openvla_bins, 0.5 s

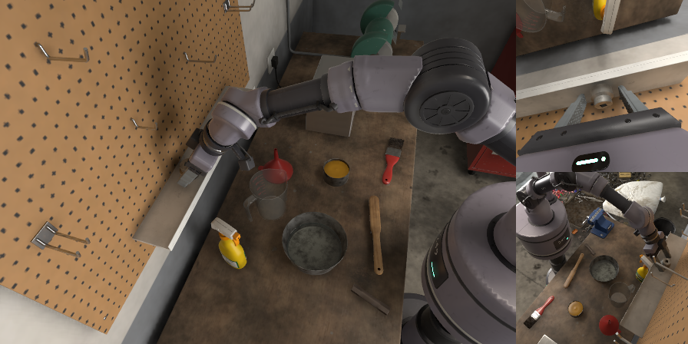R -163 -9 789, -49 36 79, -33 76 -56, 72. Camera 965, -11 -61 -78

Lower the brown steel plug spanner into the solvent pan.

145 118 104 128 128 128 167
